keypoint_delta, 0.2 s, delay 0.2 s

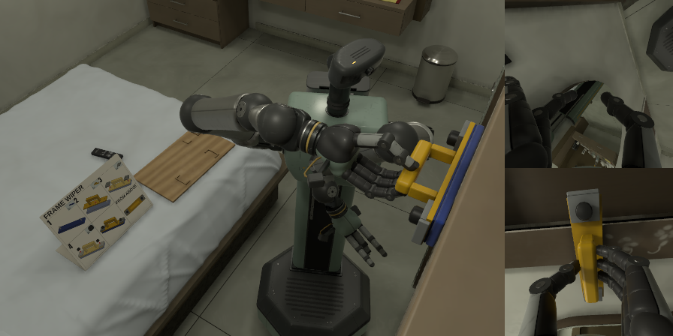R 225 537 504, 84 0 -54, 0 100 0, 20, tips 0 -20 145, 23 18 146, 0 18 146, -23 18 146. L 296 1187 802, 51 80 -32, -28 51 81, 36, tips 0 28 145, 23 -101 131, 0 -26 146, -23 -102 129. Base. Camera 1648, -2 72 70, 100 3 0

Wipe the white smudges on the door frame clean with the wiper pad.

R500604500500514500500485500t500524489i500488496m500486495r500487495 L500500499498503505500498497t500500500i500498498m500500500r500500500 B500500500
